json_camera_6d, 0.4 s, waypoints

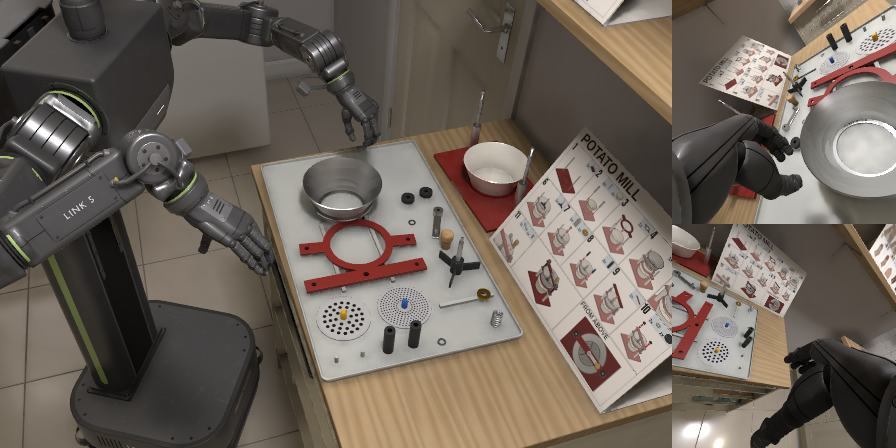R -148 44 986, -1 71 70, 97 16 -15, 81, tips 13 -10 103, 18 89 104, 3 90 105, -11 90 102, -24 88 86. L 51 -181 1441, 6 72 69, -78 -39 48, 24, tips 13 -21 105, 20 -58 106, 5 -58 105, -8 -34 56, -18 -33 50. Base. Camera 1012, 0 -71 -70
{"right": {"position": [-0.148, 0.044, 0.986], "rotation": [0.223, -0.683, 0.695, 0.975, 0.161, -0.154], "gripper": 0.081, "thumb": [0.013, -0.010, 0.103], "index": [0.018, 0.089, 0.104], "middle": [0.003, 0.090, 0.105], "ring": [-0.011, 0.090, 0.102], "little": [-0.024, 0.088, 0.086]}, "left": {"position": [0.051, -0.181, 1.441], "rotation": [-0.620, 0.572, -0.537, -0.782, -0.393, 0.483], "gripper": 0.024, "thumb": [0.013, -0.021, 0.105], "index": [0.020, -0.058, 0.106], "middle": [0.005, -0.058, 0.105], "ring": [-0.008, -0.034, 0.056], "little": [-0.018, -0.033, 0.050]}, "base": [0.000, 0.000, 0.000]}

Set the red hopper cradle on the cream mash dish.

{"right": {"position": [-0.148, 0.044, 0.986], "rotation": [0.223, -0.683, 0.695, 0.975, 0.161, -0.154], "gripper": 0.081, "thumb": [0.013, -0.010, 0.103], "index": [0.018, 0.089, 0.104], "middle": [0.003, 0.090, 0.105], "ring": [-0.011, 0.090, 0.102], "little": [-0.024, 0.088, 0.086]}, "left": {"position": [0.017, -0.114, 1.419], "rotation": [-0.802, 0.418, -0.426, -0.597, -0.566, 0.569], "gripper": 0.024, "thumb": [0.013, -0.021, 0.105], "index": [0.020, -0.058, 0.106], "middle": [0.005, -0.058, 0.106], "ring": [-0.008, -0.034, 0.056], "little": [-0.018, -0.033, 0.050]}, "base": [0.000, 0.000, 0.000]}
